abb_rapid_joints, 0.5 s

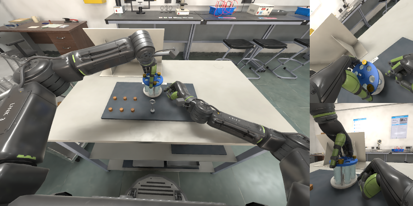R joints 51 45 -70 119 -9 -44 112, 533 -38 891, 48 66 -58, 84 -14 53, 0, tips 21 44 81, 17 46 124, 6 43 74, -10 41 66, -22 39 60. L joints 95 22 -82 92 61 -85 67, 558 34 946, -1 -1 -100, -100 5 1, 93, tips 14 11 123, 22 -98 125, 4 -95 126, -12 -94 121, -27 -88 109. Torso joints 306. Base. Head 2 48. Camera 101 3 1273, 67 3 -74, 4 -100 0
T_ROB_R: MoveAbsJ [51.5,44.6,-69.7,119.3,-9.5,-43.8,111.8], vmax, fine, tool0;
T_ROB_R: g_MoveTo 0.0;
T_ROB_R: Set_thumb [21.2,43.9,80.5];
T_ROB_R: Set_index [17.4,46.4,124.0];
T_ROB_R: Set_middle [6.1,43.4,74.1];
T_ROB_R: Set_ring [-9.9,40.6,65.8];
T_ROB_R: Set_little [-22.3,38.6,60.0];
T_ROB_L: MoveAbsJ [94.8,22.4,-82.0,92.4,61.2,-84.6,66.6], vmax, fine, tool0;
T_ROB_L: g_MoveTo 92.8;
T_ROB_L: Set_thumb [14.2,11.2,123.3];
T_ROB_L: Set_index [21.5,-97.8,125.0];
T_ROB_L: Set_middle [4.3,-95.5,125.8];
T_ROB_L: Set_ring [-12.2,-93.9,121.4];
T_ROB_L: Set_little [-26.5,-88.0,109.5];
Set_torso [306.2];
Set_base [0.0,0.0,0.0];
Set_head [2.3,48.0];

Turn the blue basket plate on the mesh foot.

T_ROB_R: MoveAbsJ [51.5,44.5,-69.7,119.2,-9.4,-43.7,111.8], vmax, fine, tool0;
T_ROB_R: g_MoveTo 0.3;
T_ROB_R: Set_thumb [21.2,44.6,80.5];
T_ROB_R: Set_index [16.7,48.3,125.0];
T_ROB_R: Set_middle [6.1,43.3,73.9];
T_ROB_R: Set_ring [-10.0,39.8,66.3];
T_ROB_R: Set_little [-22.2,38.7,60.6];
T_ROB_L: MoveAbsJ [94.8,21.9,-82.4,93.0,60.3,-86.4,69.7], vmax, fine, tool0;
T_ROB_L: g_MoveTo 75.4;
T_ROB_L: Set_thumb [15.1,-2.6,126.4];
T_ROB_L: Set_index [20.6,-86.8,126.3];
T_ROB_L: Set_middle [3.9,-91.0,125.7];
T_ROB_L: Set_ring [-12.3,-89.6,121.3];
T_ROB_L: Set_little [-27.6,-91.3,108.4];
Set_base [0.0,-0.1,0.0];
